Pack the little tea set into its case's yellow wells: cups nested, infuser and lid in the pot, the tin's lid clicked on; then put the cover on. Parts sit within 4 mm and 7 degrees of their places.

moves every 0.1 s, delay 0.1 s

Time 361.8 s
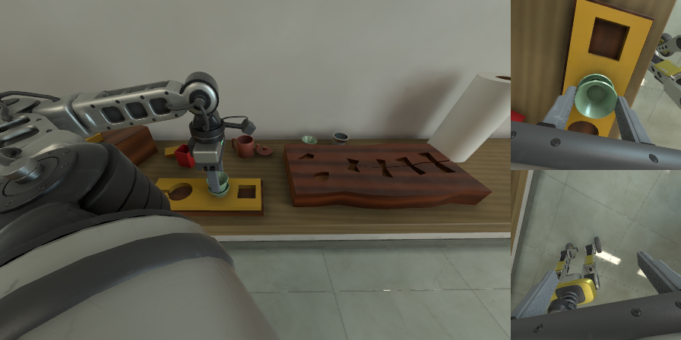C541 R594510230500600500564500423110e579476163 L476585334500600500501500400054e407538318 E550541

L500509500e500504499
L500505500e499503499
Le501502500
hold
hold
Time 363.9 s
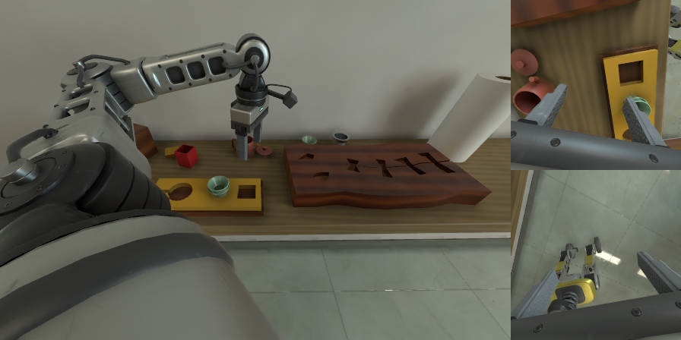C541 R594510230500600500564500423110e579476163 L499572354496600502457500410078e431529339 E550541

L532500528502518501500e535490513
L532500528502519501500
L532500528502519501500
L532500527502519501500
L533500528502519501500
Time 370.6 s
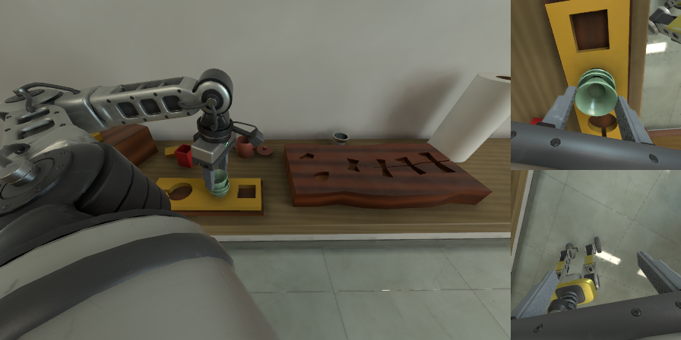C541 R594510230500600500564500423110e579476163 L476583335487599504466500406054e412536324 E550541

L500505500
L500502500
hold
hold
L500501500500500500511
hold
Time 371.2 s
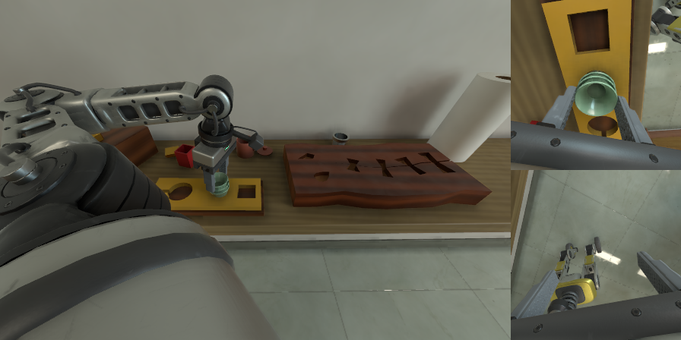C541 R594510230500600500564500423110e579476163 L476584335487599505466500406054e412536324 E550541

L500500500
hold
L501494501
L501484503
L503475511500501499500
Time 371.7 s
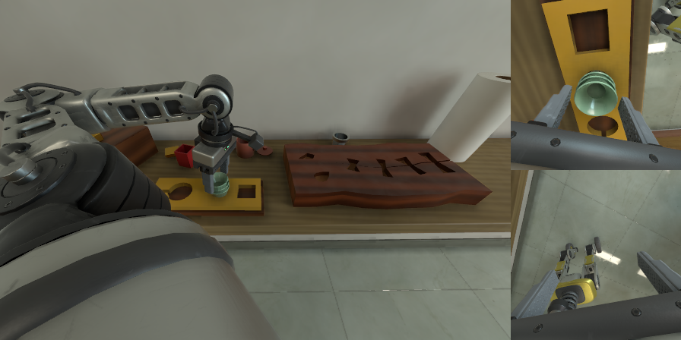C541 R594510230500600500564500423110e579476163 L476584335487599504466500406065e412536324 E550541

L507470524499503498500
L510475536498505497500
L513485544498506496500
L514493548499506495520
L514496549499506495500
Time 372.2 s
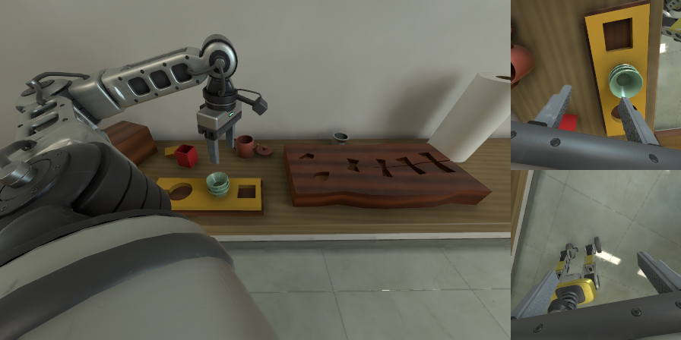C541 R594510230500600500564500423110e579476163 L480571349492600503460499409065e417534329 E550541

L513501546498505495500
L511511539498504496500
L508517527500503498500
L504519514501502499500
L501514504
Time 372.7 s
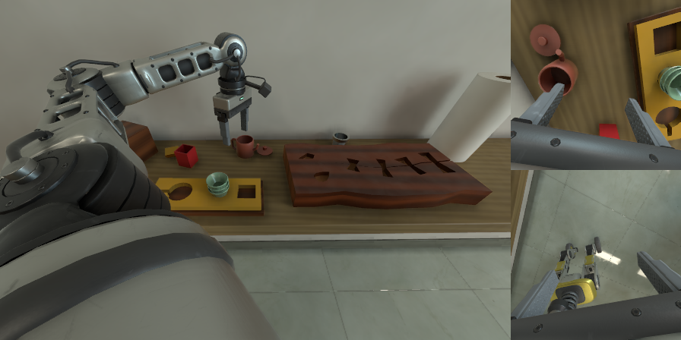C541 R594510230500600500564500423110e579476163 L486574371500600500452499412085e425531336 E550541

L499507500500500500500
L500502500
hold
hold
L503502511500499500500
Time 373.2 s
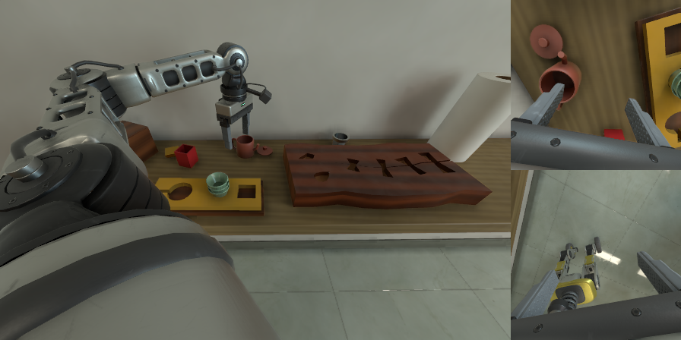C541 R594510230500600500564500423110e579476163 L487577373500600500451500413085e425531336 E550541

L507505523
Re500500499 L510510532500498500500e521493512
L511515535500497500500
L508520523
L503526508
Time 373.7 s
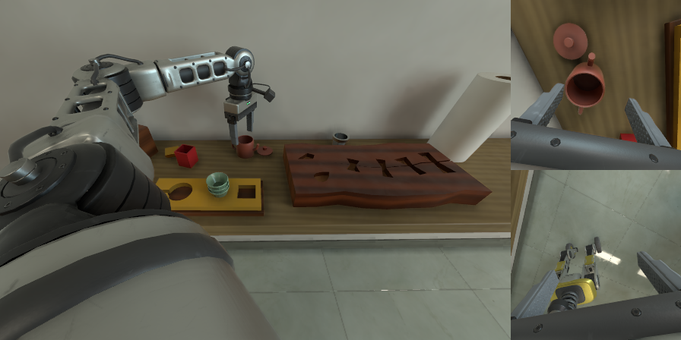C541 R594510230500600500564500423110e579476163 L490581383500600500453500411085e434529341 E550541

L500524502
L500519500
L500511500
hold
hold
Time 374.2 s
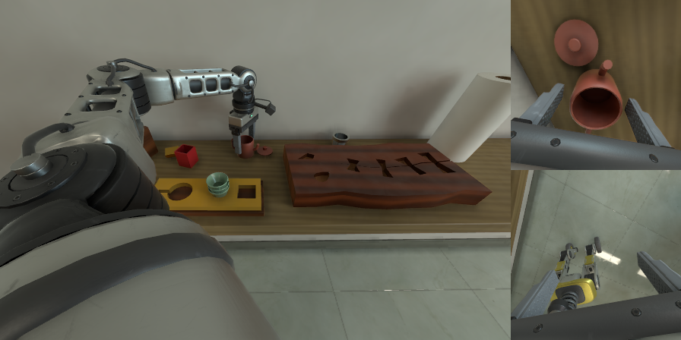C541 R594510230500600500564500423110e579476163 L491592387500600499454499411085e436531342 E550541

L500499500500500500465
hold
hold
hold
L500498500
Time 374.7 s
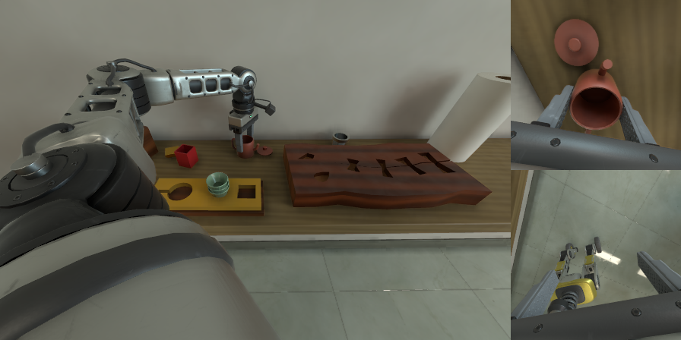C541 R594510230500600500564500423110e579476163 L491593387500600500454500411061e436531342 E550541

L500489499
L498478497501499500500
L492469489501497500500
L484465481500495500500
L477472472499493500500
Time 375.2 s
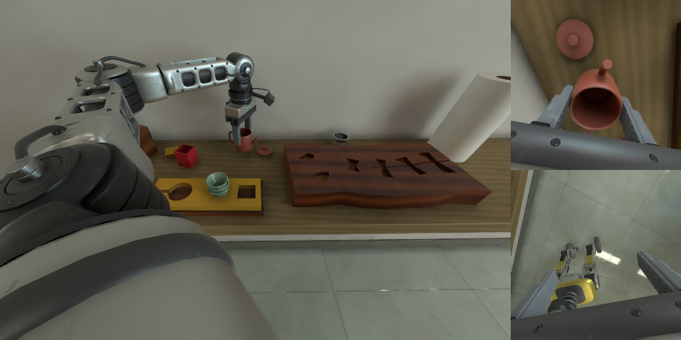C541 R594510230500600500564500423110e579476163 L489582384500600501457501410062e433530340 E550541

L472483465499491500500
L469491462500490500500
L468495460500490500500
L468497460499490500500e468517468
L469498460499490500500
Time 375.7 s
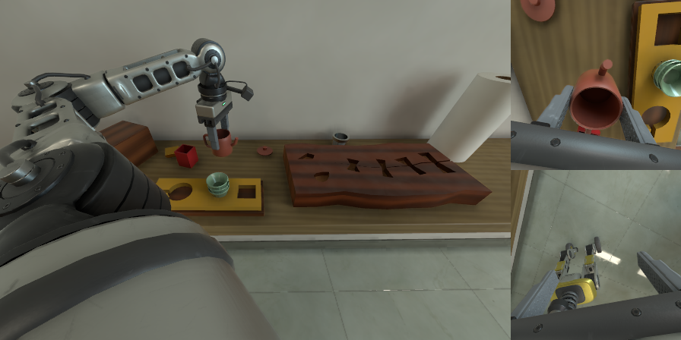C541 R594510230500600500564500423110e579476163 L473575364500600501473501404062e415534328 E550541

L469498460499489500500e472511463
L468497460499489501500e471500458
L469498460499490500500e474491454
L470501462499491500500e476487450
L475511469499492500500e481481452
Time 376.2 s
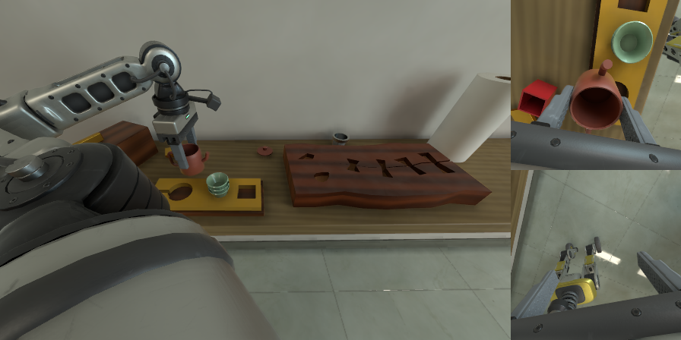C541 R594510230500600500564500423110e579476163 L456574343501600501492501400062e400538306 E550541

L482520478499494500500e488484462
L490521488500497500500e494493478
L496518495e498500491
L499510499
hold
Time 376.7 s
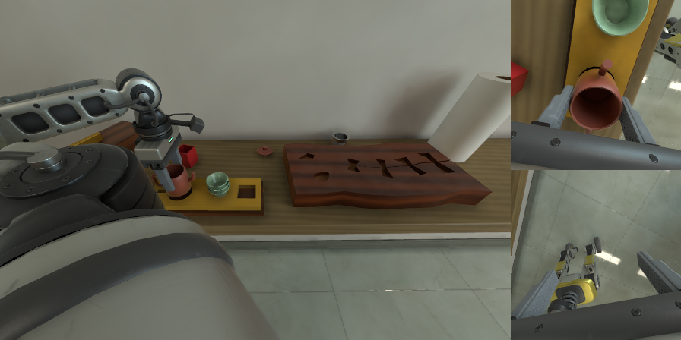C541 R594510230500600500564500423110e579476163 L449583335500600500500500400062e394533288 E550541

hold
L500500500
L500502500
L500504500
L500505500
L500505500
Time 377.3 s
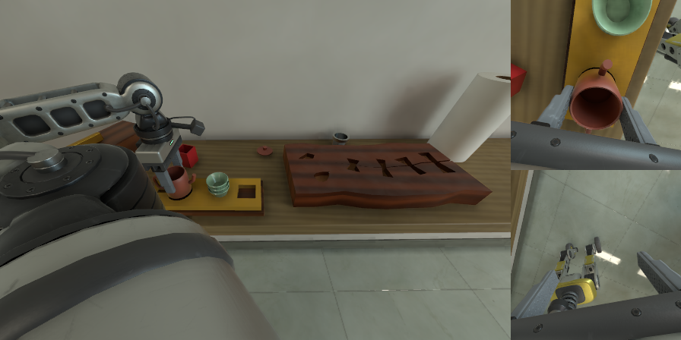C541 R594510230500600500564500423110e579476163 L449585335500600500499500400062e394533288 E550541

L500504500
L500504500
L500505500
L500505500
L500505500
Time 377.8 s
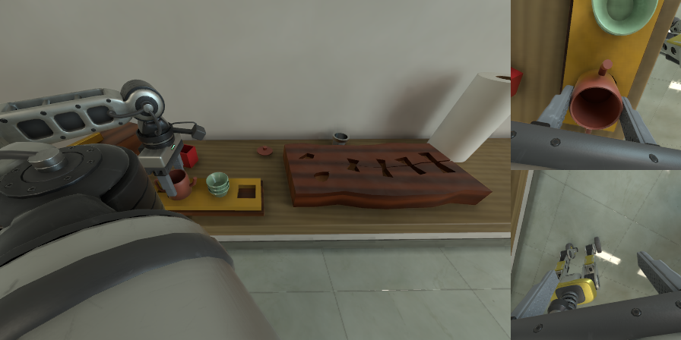C541 R594510230500600500564500423110e579476163 L449587335500600500499500400062e394532288 E550541

L500504500
L500502500
L500501500
hold
hold
L500500500
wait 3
L500500500500500500510
hold
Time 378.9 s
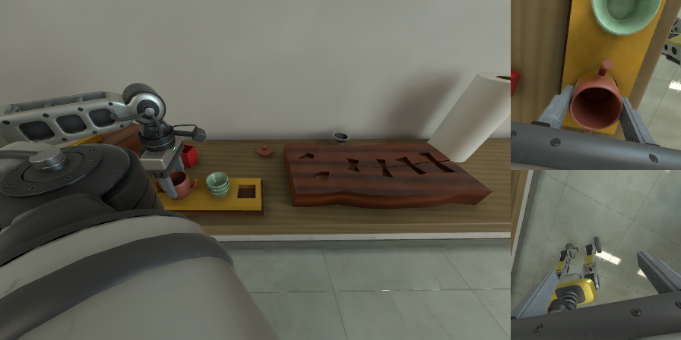C541 R594510230500600500564500423110e579476163 L449589335500600500499500400062e394532288 E550541

hold
hold
L500496500
L501487500
L505476502500502500500
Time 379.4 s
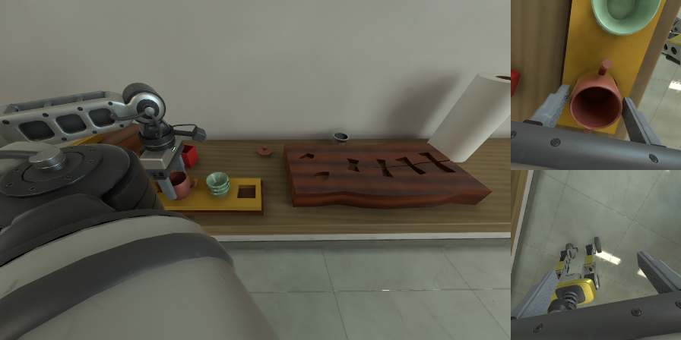C541 R594510230500600500564500423110e579476163 L449588335500600500499500400072e394532288 E550541

L513466505500505501500
L522463509500509501500
L532471513500513501500e516491545
L539482516500516502510e522491552
L542490517500517502500e529497554
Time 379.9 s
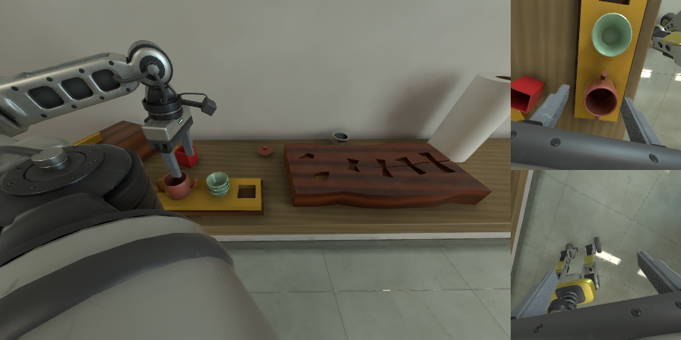C541 R594510230500600500564500423110e579476163 L456573338500600501489501401072e398529302 E550541

L543495518500518501500e532503550
L543497518500518501500
L542497518501518501500
L543496518501517501500
L541496517501517501500
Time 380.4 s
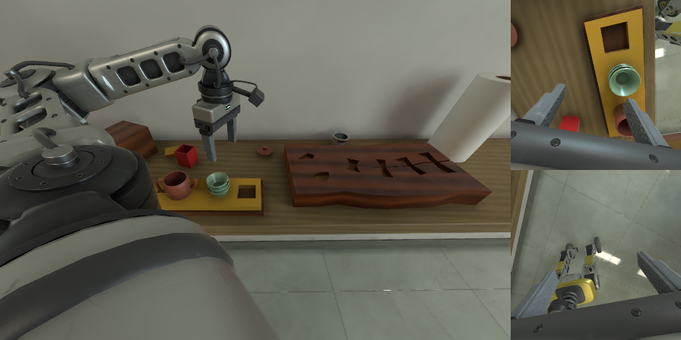C541 R594510230500600500564500423110e579476163 L480568347497600501457500410082e416530328 E550541

L538497515501516501500
L531499513501513501500
L521503509501508500500
L511505505501504500500
L504504502501502500500
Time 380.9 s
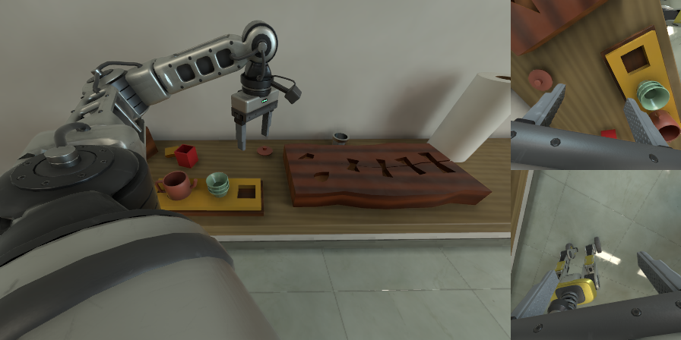C541 R594510230500600500564500423110e579476163 L499567355495600503434499425082e435533341 E550541

hold
hold
hold
B507500500
B520500500
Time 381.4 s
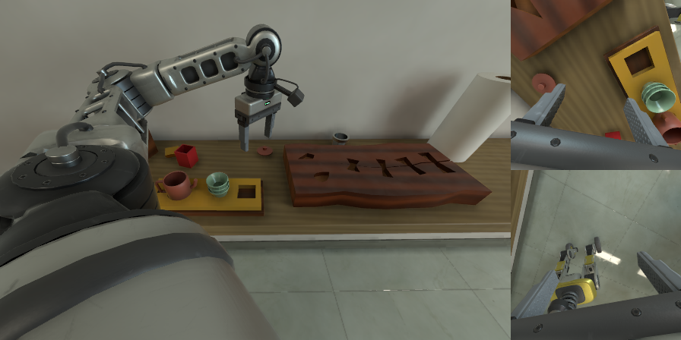C541 R594510230500600500564500423110e579476163 L501569356495600505432500427082e436533342 E550541

B536500500
B547500500
B553500500
B551500500
B544500500
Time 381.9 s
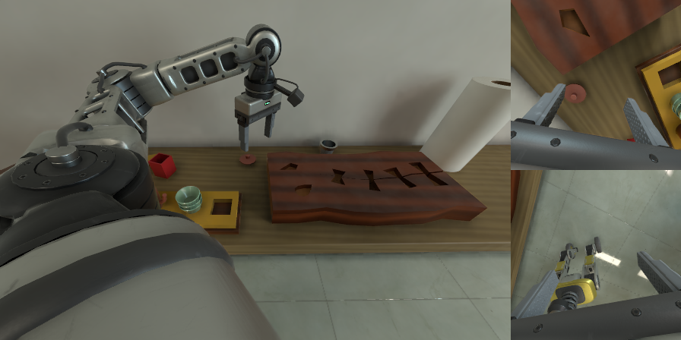C541 R594510230500600500564500423110e577476161 L501569356495600505432500427082e433533340 E550541

B531500500
B515500500
hold
hold
hold
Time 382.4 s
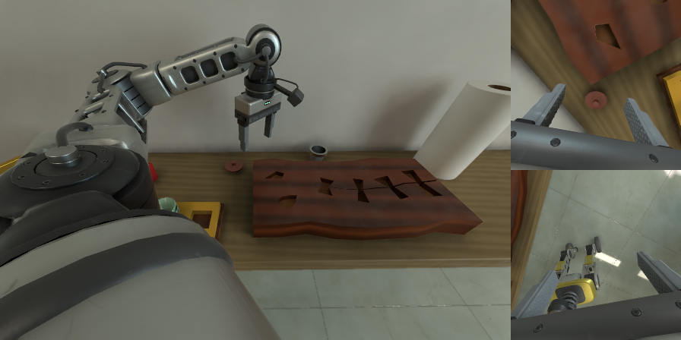C541 R594510230499600500564500423110e579476163 L501569356495600504432500427082e435533341 E550541

hold
hold
hold
L501488500500501500500
L506477502500502500500
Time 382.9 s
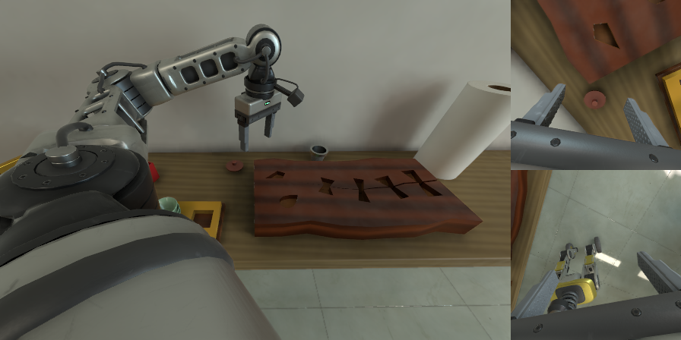C541 R594510230500600500564500423110e579476163 L501568356495600504432500427082e436533342 E550541

L519474508500507500500
Re500500500 L532479513501513501500e536491513
L540492516501517501500e537485510
L543505517502518501500e537487508
L543512518502519501500e538491506
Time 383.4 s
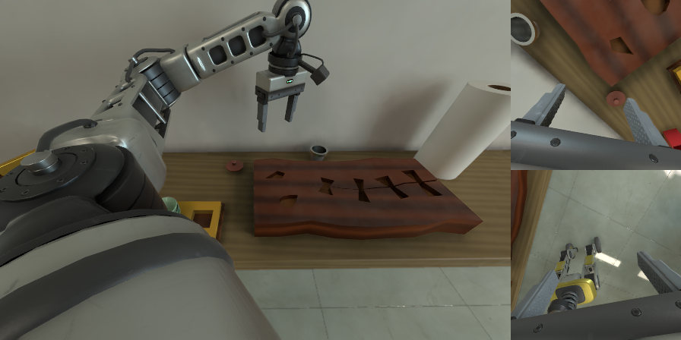C541 R594510230500600500564500423110e579476163 L516559362495600506418500443082e450529346 E550541

L544514519502519500500
L545514519502519500500
L545515518502519500500
L544516518502518500500
L542518517502518500500
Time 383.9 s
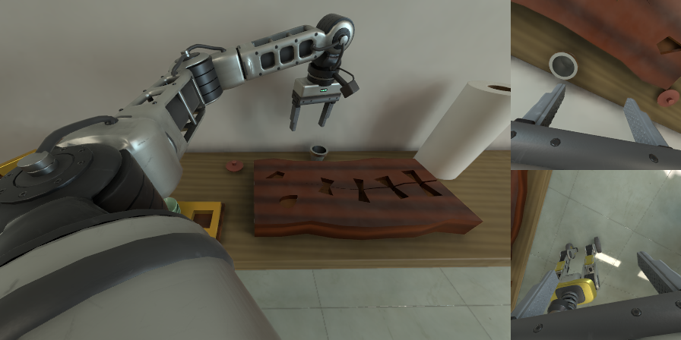C541 R594510230500600500564500423110e579476163 L538565371497599510404500472082e472527348 E550541

L535525514502515500500
L526532511501511500500
L515529507501506499500
L505522504
L501512501
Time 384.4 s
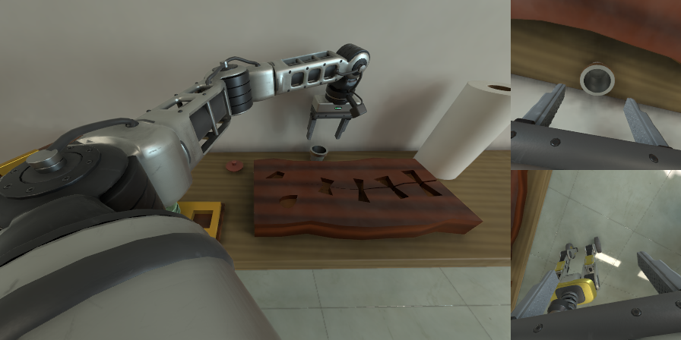C541 R594510230500600500564500423110e579476163 L554578378499599513400500495082e488531345 E550541

L500504500500500500500
hold
hold
L499512499
L498523498
